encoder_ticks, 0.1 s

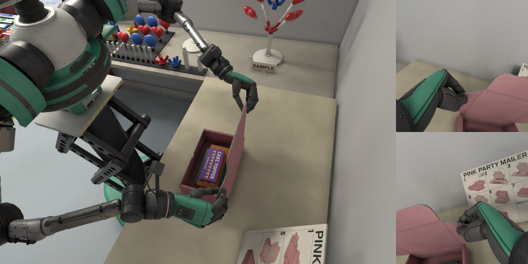R joints 18 53 -26 110 46 -32 75, 551 -180 189, 30 76 -58, 93 -36 1, 0, tips 15 41 124, 21 53 125, 4 55 125, -13 58 121, -27 51 109. L joints 45 60 -61 111 25 -28 112, 552 123 188, 29 -77 -57, -94 -35 0, 0, tips 15 -37 124, 17 -49 125, 4 -51 125, -13 -53 122, -28 -49 109. Torso joints 309. Base. Camera 642 -407 773, -29 54 -79, 93 34 -11
2251,2656,1755,3294,2575,1681,2907,0,15,41,124,21,53,125,4,55,125,-13,58,121,-27,51,109,2559,2727,1352,3306,2329,1731,3319,0,15,-37,124,17,-49,125,4,-51,125,-13,-53,122,-28,-49,109,309,0,0,2048

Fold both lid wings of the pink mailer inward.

2179,2577,1822,3359,2356,1582,3061,0,17,61,115,20,41,119,5,47,121,-13,56,120,-27,51,109,2480,2691,1420,3357,2184,1593,3441,0,18,-60,114,20,-37,119,5,-47,123,-12,-48,121,-27,-49,109,309,0,0,2048
